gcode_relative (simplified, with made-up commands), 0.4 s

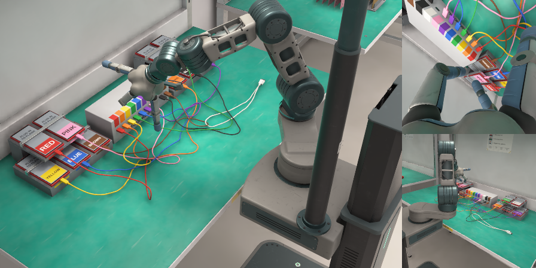R 590 127 207, 64 0 -77, 0 100 1, 26, tips 0 -23 157, 124 0 138, 0 22 157, -124 0 138. Base. Camera -368 1107 1201, 44 -62 -64, -82 -58 0

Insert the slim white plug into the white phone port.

G91 G1 X-19.5 Y-77.1 Z-15.4 A0.1 B4.2 C-10.2 S11.4
M100 (thumb) 0.0 6.9 -2.9
M100 (index) -3.3 0.0 3.3
M100 (middle) 0.0 -11.4 -5.0
M100 (ring) 2.3 0.0 2.7
